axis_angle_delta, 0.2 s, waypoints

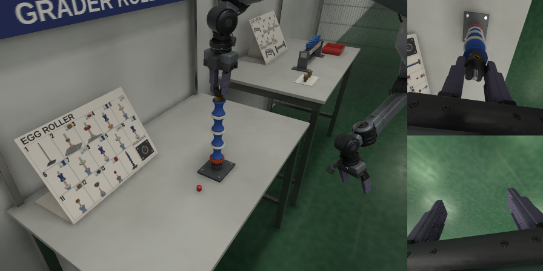R 84 62 640, -40 -8 -91, 69 -69 -24, 94. L 607 300 1072, 0 0 -100, -96 27 0, 32. Base. Camera 337 1112 1450, 31 -78 -55, -93 -37 0

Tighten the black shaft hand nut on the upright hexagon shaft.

right position: 0.0 0.0 0.0
left position: 0.0 0.0 0.1; rotation: 0.03 0.00 -1.00 0.3; gripper: 4.7
